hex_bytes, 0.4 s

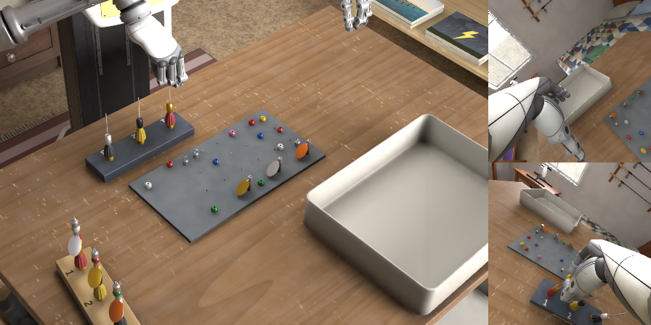R -108 1058 1337, 7 100 3, 67 -2 -74, 2, tips 18 38 122, 19 64 123, 7 48 74, -11 44 66. L 215 880 1364, 0 100 0, -56 0 83, 104, tips 9 10 133, 25 -112 135, 6 -113 135, -11 -113 131. Camera 1203, 3 69 72, 100 -5 0

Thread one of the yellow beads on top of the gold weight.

7F27F391F800800800FFF800800800800800800800800800800800800800800800800800800000800800800800800800800800800800800800
